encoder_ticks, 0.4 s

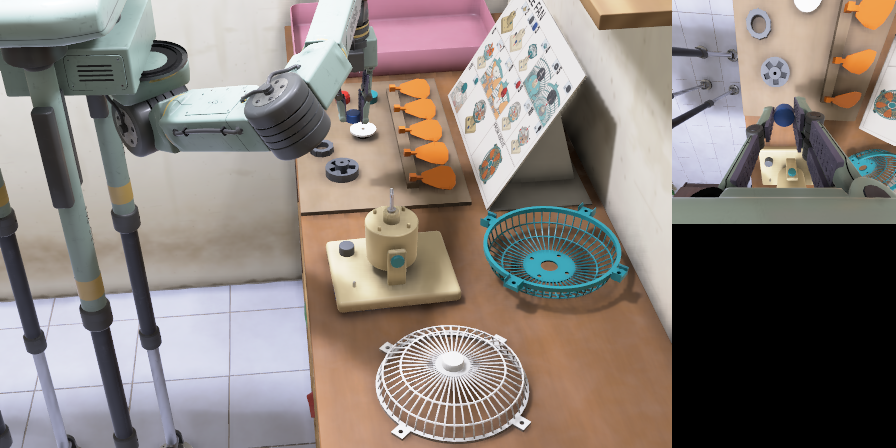R joints 50 109 -67 126 -61 95 -17, 552 114 167, 1 1 -100, 99 14 1, 24. Torso joints 610. Base. Camera 578 -1473 1084, -3 81 -59, 100 2 -3
2615,3293,1280,3481,1349,3131,1856,24,610,0,0,2048

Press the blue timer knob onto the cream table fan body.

2842,3270,1347,3484,1378,3198,1789,0,609,0,0,2048
